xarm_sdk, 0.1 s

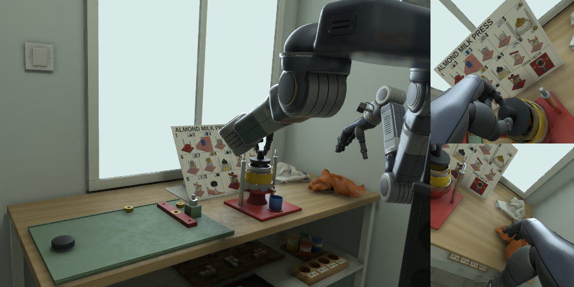R 416 -348 222, 0 0 -100, 100 0 0, 96, tips 15 -12 123, 21 106 124, 4 106 125, -13 107 122, -28 104 102. L 587 -74 207, -1 0 -100, -99 -15 1, 11, tips 15 -29 124, 16 -64 125, 6 -45 62, -10 -42 56, -22 -41 51. Base. Camera -409 696 452, 85 -49 -18, -49 -87 6
right.set_servo_cartesian([415.6, -348.2, 221.7, -179.9, 0.0, 90.0])
right.set_gripper_position(850)
right.move_thumb(14.9, -12.0, 123.1)
right.move_index(21.1, 105.6, 124.2)
right.move_middle(3.9, 106.3, 125.3)
right.move_ring(-12.5, 106.7, 121.6)
right.move_little(-28.2, 104.4, 102.2)
left.set_servo_cartesian([586.7, -74.1, 207.1, 179.7, 0.0, -81.6])
left.set_gripper_position(95)
left.move_thumb(15.1, -28.5, 124.0)
left.move_index(15.9, -63.6, 124.9)
left.move_middle(6.3, -44.9, 62.2)
left.move_ring(-10.4, -41.9, 56.2)
left.move_little(-21.6, -41.1, 51.1)
base.move(0.0, 0.0, 0.0)

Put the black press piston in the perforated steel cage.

right.set_servo_cartesian([415.6, -348.1, 221.8, -179.9, 0.1, 90.0])
left.set_servo_cartesian([585.9, -74.1, 202.3, 180.1, 0.3, -81.6])
left.set_gripper_position(0)
left.move_thumb(16.8, -44.5, 119.3)
left.move_index(17.9, -49.0, 120.0)
left.move_middle(6.3, -44.9, 62.1)
left.move_ring(-10.4, -41.8, 56.0)
left.move_little(-21.1, -41.1, 51.0)
base.move(-0.1, 0.1, 0.0)
